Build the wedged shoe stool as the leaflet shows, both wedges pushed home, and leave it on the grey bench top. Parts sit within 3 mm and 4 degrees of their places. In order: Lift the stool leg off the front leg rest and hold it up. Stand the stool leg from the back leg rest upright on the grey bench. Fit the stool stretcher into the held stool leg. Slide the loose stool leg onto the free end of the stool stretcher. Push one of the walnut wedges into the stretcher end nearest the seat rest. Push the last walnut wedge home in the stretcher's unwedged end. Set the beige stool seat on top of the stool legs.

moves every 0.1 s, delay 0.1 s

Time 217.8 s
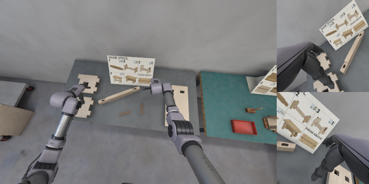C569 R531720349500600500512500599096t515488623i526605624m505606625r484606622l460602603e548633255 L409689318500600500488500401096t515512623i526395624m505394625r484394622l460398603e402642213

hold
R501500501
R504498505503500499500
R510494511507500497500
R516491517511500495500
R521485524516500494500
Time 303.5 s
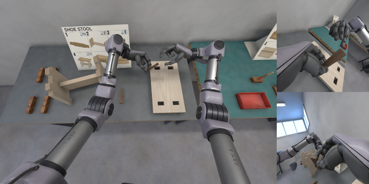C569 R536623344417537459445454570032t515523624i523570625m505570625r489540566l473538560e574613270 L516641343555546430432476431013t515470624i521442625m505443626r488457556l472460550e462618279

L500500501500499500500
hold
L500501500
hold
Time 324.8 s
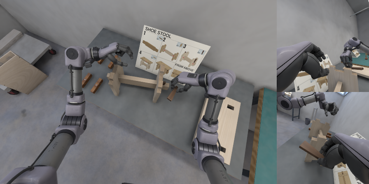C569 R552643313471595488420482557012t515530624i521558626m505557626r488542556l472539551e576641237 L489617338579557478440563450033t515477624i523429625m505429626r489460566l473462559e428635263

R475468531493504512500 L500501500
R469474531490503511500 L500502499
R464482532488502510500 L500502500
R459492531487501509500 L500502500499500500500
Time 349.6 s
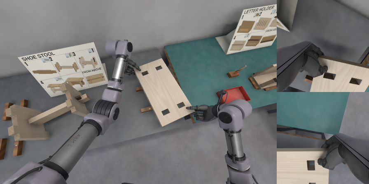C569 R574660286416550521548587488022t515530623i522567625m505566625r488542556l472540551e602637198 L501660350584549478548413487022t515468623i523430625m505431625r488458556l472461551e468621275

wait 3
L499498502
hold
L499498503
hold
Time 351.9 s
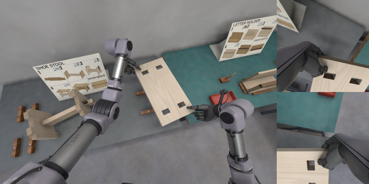C569 R574658286416550522548587488022t515529623i522567625m505566625r488543556l472540551e604637199 L501658351584549478548413487022t515468623i523430625m505431625r488457556l472460551e468622276

R501478500e501478500 L499478502e500478500
R502478500e501479500 L499478502e500479500
R501478500e500479501 L499478501e500479500
R502478501e500478501 L499478501e500479500
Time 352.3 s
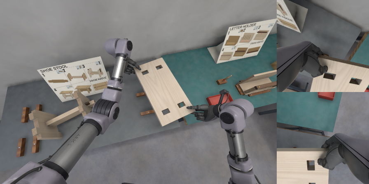C569 R574658286416550522548587488022t515529624i522567625m505566625r488543556l472540551e604637199 L501658351584549478548413487022t515468623i523431625m505432625r488457556l472460551e468621276

R502479501e499479500 L499479502e500478500
R502483500e497481500 L499483502e500479500
R501489500e496487499 L499488502e500485500
L498495501500499501500
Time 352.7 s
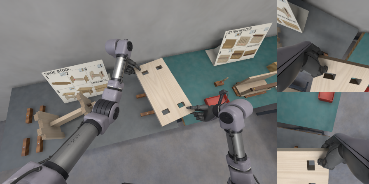C569 R574660286416550521548587488022t515529624i522567625m505566625r488543556l472540551e603638198 L501660351584549478548413487022t515468623i523431625m505432625r488457556l472460551e468621275

hold
L499498501
hold
hold
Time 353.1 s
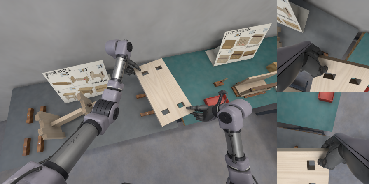C569 R574660286416550522548587488022t515529623i522567625m505566625r488543556l472540551e602637198 L501660351584549479547413488022t515468623i523431625m505432625r488457556l472460551e467621275

B500500501
B500500507
B500500515
B500500525
B500500534
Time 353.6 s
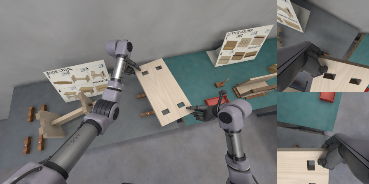C569 R574660286416550522548587488022t515529623i522567625m505566625r488543556l472540551e603637198 L501660350584549478547413488022t515468623i523431625m505432625r488457556l472460551e467621275

B500500543
B500500550
B500499558
B500499565
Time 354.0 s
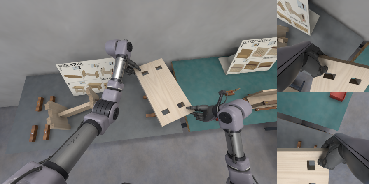C569 R574660286416550522548587488022t515529623i522567625m505566625r488543556l472540551e603637198 L501660351585549479547413488022t515468623i523431625m505432625r488457556l472460551e467621275

B500499570
B500500575
Lt503475490m500519491 B500500580
R501498500499500499500 B500500584
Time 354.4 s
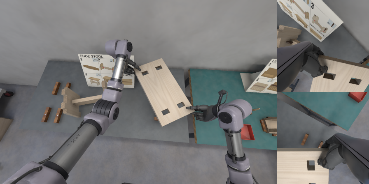C569 R574660286416550522548587488022t515529623i522567625m505566625r488543556l472540551e602637198 L501660351585549479547413488022t515468623i523431625m505432625r488457556l472460551e467621275

B499499585
B499499587
B500499586
B500500585
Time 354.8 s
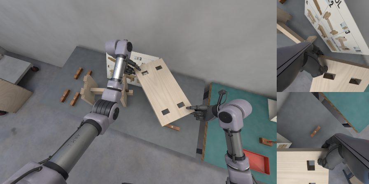C569 R574660286416550521548587487022t515529623i522567625m505566625r488543556l472540551e602638199 L501660351585549479547413488022t515468623i522431625m505432625r488457556l472460551e467621275

B500500583
B500499578
B500499575
B500499569
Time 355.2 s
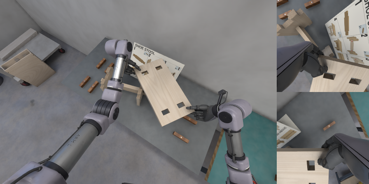C569 R574660286416550521548587487022t515529623i522567625m505566625r488543556l472540551e602638199 L501660351585549479548413488022t515468623i522431625m505432625r488457556l472460551e467621275

B500500564
B500500556
B500500549
Ri498480493 B500500542
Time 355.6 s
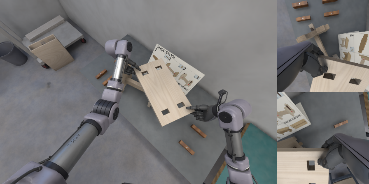C569 R574660286416550521548587487022t515529623i522567625m505566625r488543556l472540551e602638199 L501660351585549479547413488022t515468623i522431625m505432625r488457556l472460551e467621275

B500500533
B500500525
B500499516
hold
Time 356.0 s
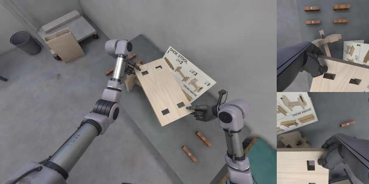C569 R574660286416550521548587487022t515529623i522567625m505566625r488543556l472540551e602638199 L501660351585549479547413488022t515468623i522431625m505432625r488457556l472460551e467621275

hold
hold
hold
R501499501499500500500 L500498501500500500500
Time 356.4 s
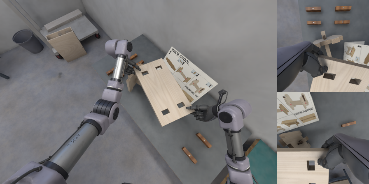C569 R574660286416550521548587487022t515529623i522567625m505566625r488543556l472540551e602637199 L501660351585549479547413488022t515468623i522431625m505432625r488457556l472460551e467621275

R505500505500499500500 L502500503500499500500
R510502509501498499500 L505501505501498500500
R517504515501497498500 L510503508502497500500
R524506521500496498500 L515505510501496501500
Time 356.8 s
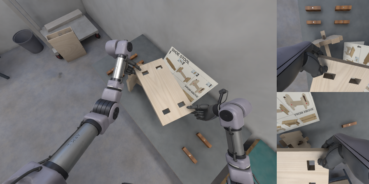C569 R576661288415549520547587488022t515529623i522567625m505566625r488543556l472540551e603637200 L502661351585548480547412489022t515468623i522431625m505432625r488457556l472460551e467621276

R532508526500495499500 L520508512501496501500
R537508529501495499500 L525507514501495501500
R540508530501495498500 L527508513501494501500
R539506531500494498500 L526506513501493501500
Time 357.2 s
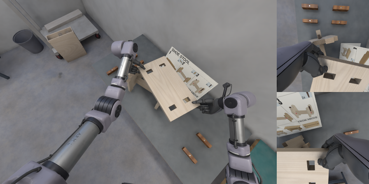C569 R588665297414549515548587492022t515529623i522566625m505566625r488543556l472540551e603636211 L510664356587548485547412490022t515468623i522431625m505432625r488457556l472460551e471616278

R537505532500494498500 L523505512500493501500
R533502533500493499500 L518502510500493501500
R525501535500492499500 L510500508500492502500
R516498535500491498500 L500498506500491502500
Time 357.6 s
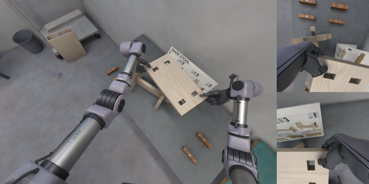C569 R603668309413549507548587496022t515529623i522566625m505566625r488543556l472540551e602632230 L520667360588548494547412495022t515468623i522431625m505432625r488457556l472460551e475608282

R504496535500490498500 L488496504500490501500
R493494536500490498500 L478495500500489501500
R482493533501490498500 L467494497501489501500
R473493530501490498500 L460494494500490501500
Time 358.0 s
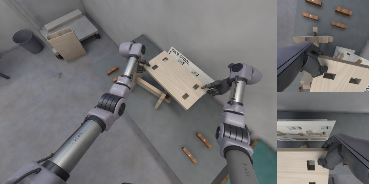C569 R605667323413548495548588503022t515529623i522566625m505566625r488543556l472540551e594622252 L516666362587548506548413502022t515468623i522431625m505432625r488457556l472460551e475614278

R467495525500490498500 L456495492500491500500
R463496521500491498500 L454496491500492500500
R460498515501493498500 L453498489500493501500
R460501510501494498500 L454501487500494501500
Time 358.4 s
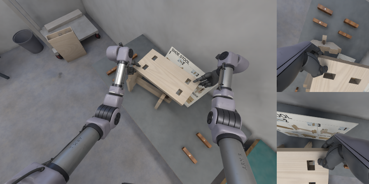C569 R592665333414549483548587510022t515529623i522566625m505566625r488543556l472540551e584615265 L498665359586548518547412508022t515468623i522431625m505432625r488457556l472460551e467627270

R462504505501495499500 L457505487500495501500
R466507503501496499500 L462507488500496501500
R474510501500497499500 L472509491
R483512500 L481512494499499501500
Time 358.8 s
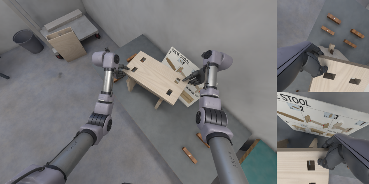C569 R576668335416550477548587514022t515529623i522566625m505566625r488543556l472540551e574619265 L481667354584548525547412512022t515468623i522431625m505432625r488457556l472460551e457635263

R491512501t504527490m500482491 L489512498
R497510501 L495511499
R500506502 L499508500t504476491i499516496m500519490
R501504501 L500505501
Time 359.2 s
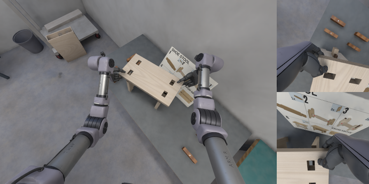C569 R571673334417549475547587514022t515529624i522566625m505566625r488543556l472540551e571620265 L475672352584548526547412513022t515468623i522431625m505432625r488457556l472460551e452638261

R501501502501500498500
R501500502
hold
R501498501501500499500
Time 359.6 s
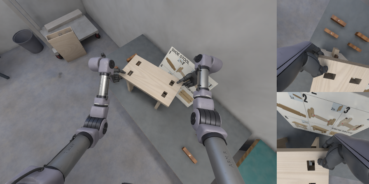C569 R571675334417550476548587515022t515529624i522567625m505566625r488543556l472540551e571620265 L475674352584548526547412513022t515468623i522431625m505432625r488457556l472460551e452638260

hold
hold
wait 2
R501498502 L500498501
R502498503 L501498501
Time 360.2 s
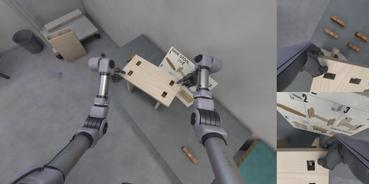C569 R571675334417550476547587515022t515529624i522567625m505566625r488543556l472540551e571621265 L475674352584548526547412512022t515468623i522431625m505432625r488457556l472460551e452638260

hold
R501498502
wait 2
R500499501 L500499501
R500501501 L500501501
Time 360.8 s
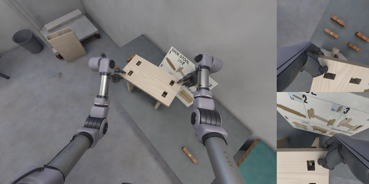C569 R571675335417550476547587515022t515529624i522567625m505566625r488543556l472540551e571620265 L475674352584548526547412513022t515468623i522431625m505432625r488457556l472460551e452638260

R500503501 L500503501
R500503502501500498500 L500504501500500501500
R501503502 L500503501
R501504502 L500503501
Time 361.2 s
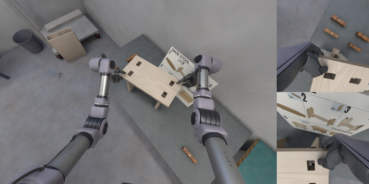C569 R571676335417550476548587515022t515529624i522567625m505566625r488543556l472540551e571620265 L475676352584548526547412512022t515468623i522431625m505432625r488457556l472460551e452638260

R501504501501500499500 L500504501500500501500
R500503501 L500504501
R500504501 L499504501
R500505502 L499504501
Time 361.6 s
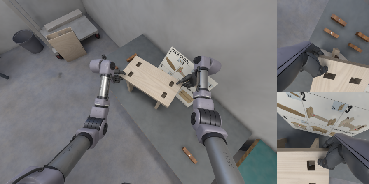C569 R571678334417550476548587516022t515529624i522567625m505566625r488543556l472540551e571620265 L475678352584548526546412512022t515468623i522431625m505432625r488457556l472460551e452638260

R501504502 L500504501t502475491
R501503502 L500503501
R501504502 L500503501
R501504502 L500504501
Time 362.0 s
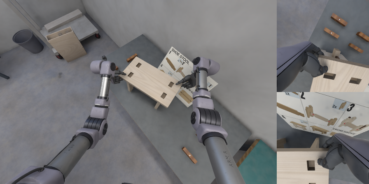C569 R571680335417550476548587516022t515529624i522567625m505566625r488543556l472540551e571620266 L475680352584548526546412512022t515468624i522431625m505432625r488457556l472460551e452638260

R501504501 L500504501
R501504501 L500504500
R500504501 L500503500
R501503502 L500503501
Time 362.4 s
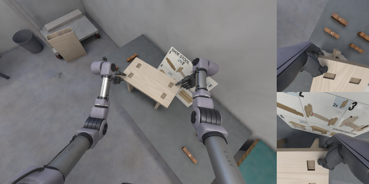C569 R571683334417550476548587516022t515529624i522567625m505566625r488543556l472540551e571619267 L475682352584548526546412512022t515468624i522431625m505432625r488457556l472460551e452639259

R501502502 L500502501
hold
hold
R501498501 L500498500
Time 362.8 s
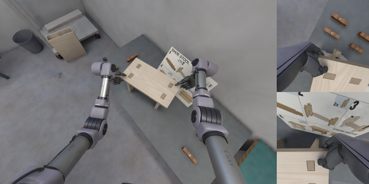C569 R571684335417550476548587516022t515528624i522566625m505565625r488543556l472540551e571618267 L475683352584548526546412512022t515469624i522432625m505432625r488457556l472460551e452639259

hold
hold
hold
R501498501
hold
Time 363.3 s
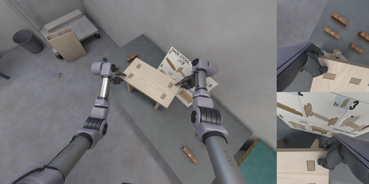C569 R571684335417550476548587516022t515529624i522566625m505566625r488543556l472540551e571618267 L475683352584548526546412512022t515469624i522431625m505432625r488457556l472460551e452639259

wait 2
R501499501t503527490i499482493m500484492 Lt503476491i499514496m500517492
R500501501500500500500t501513497i499491498m500492497 L501501501500500500500t501488496i500507498m500509496
R500502501500501500500t500499500i500499500m500499500 L501502501500501500500t500501500i500500501m500501500
Ri500501500m500501500 Li500499500m500499500
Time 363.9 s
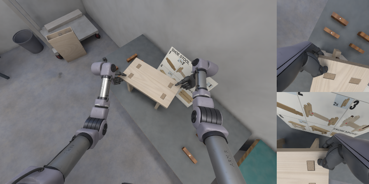C569 R571684334416549476547587515023t515528624i522566625m505566625r488543556l472540551e571618267 L475684352584547526545412512023t515469624i522431625m505432625r488457556l472460551e452639259

hold
R500501501500499499500t500501500i500501500m500501500 Lt500499500i500499500m500499500
Rt501500500i500502500m500502500 L501501499500499501500t500501500i500498500m500498500
Rt501496500i500505500m500505500r500499501l500500501 Lt500505500i501495500m500495500r500501501l500500501
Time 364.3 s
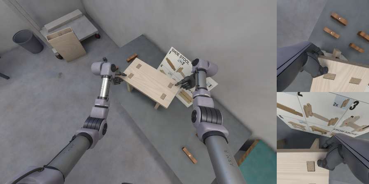C569 R571684335417550476547587515027t514525624i522568625m505567625r488543556l472540551e571618267 L475684352584547526546412511027t515472624i523429625m505430625r488457556l472460551e451639259

Rt501492500i501508500m500508500r500498505l500499504 L500501499t500513500i501491500m500491500r500501505l500501504
R502501498t501489500i501508500m500508500r500497507l501498506 L497500502t501514500i501493500m500493500r500503506l501502505
R505500496t500493500r500498507l501498506 L494499504t500508500i500497500m500497500r500502507l501502506
R511499492t500498500r500499505l500499504 L490500507t500502500r500501505
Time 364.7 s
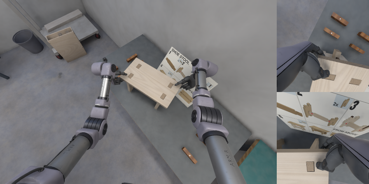C569 R572684334417550476548587516045t515516624i523576625m505576626r489541561l473538555e571618267 L475684352584548526546412512048t515484624i523421625m505422625r489459561l473462555e452639259

R515499489r500500503l500500503 L487500509i500502500r500500504l500500503
R517497488r500500502l500500502 L485499511l500500502
R516493489 L483497512i500501500
R512484491 L484491512
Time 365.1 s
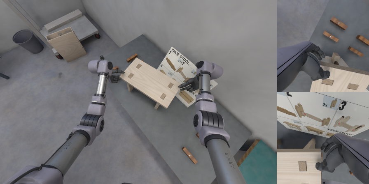C569 R578683330417550476548586516046t515516624i523577625m505577626r489540566l473538559e574622263 L469684356584548526546412512047t515484624i523423625m505422625r489460565l473462559e448637263

R509476493 L484485511
R506470496 L485479511
R505468497 L485474511
R503474499 L485472511
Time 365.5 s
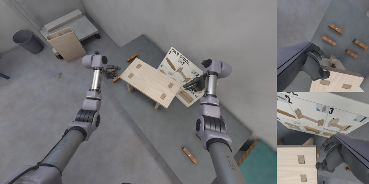C569 R581673327417551477548586516046t515516624i523577625m505577626r489540566l473538559e577625258 L463677361584548526547412512047t515484624i523423625m505422625r489460566l473462560e444633267

R502482499 L487474509
R501491499 L490480507
L494487504
L497494502
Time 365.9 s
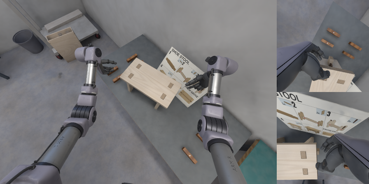C569 R582667327417550476548586516046t515516624i523577625m505577626r489540566l473538559e579625258 L458667364584548526547412512047t515484624i523423625m505422625r489460566l473462560e440630272

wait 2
L500500500
hold
R499500500
L499500499
hold
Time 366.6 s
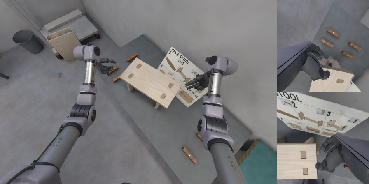C569 R582667327417550476548586516046t515516624i523577625m505577626r489540566l473538559e579625258 L457666365584548526547412512047t515484624i523423625m505422625r489460566l473462560e440629272

hold
hold
hold
hold
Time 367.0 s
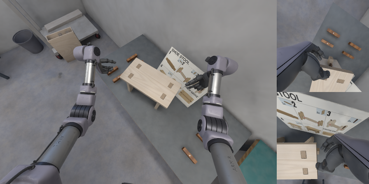C569 R582667327417550476548586516046t515516624i523577625m505577626r489540566l473538559e579625258 L457666364584548526547412512047t515484624i523423625m505422625r489460566l473462560e439629272

hold
hold
hold
hold
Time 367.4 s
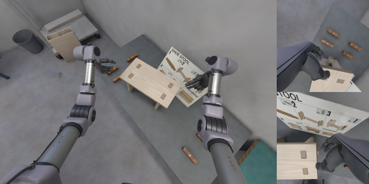C569 R582667327417550476548586516046t515516624i523577625m505577626r489540566l473538559e579625258 L457666364584548526547412512047t515484624i523423625m505422625r489460566l473462560e439629272

done
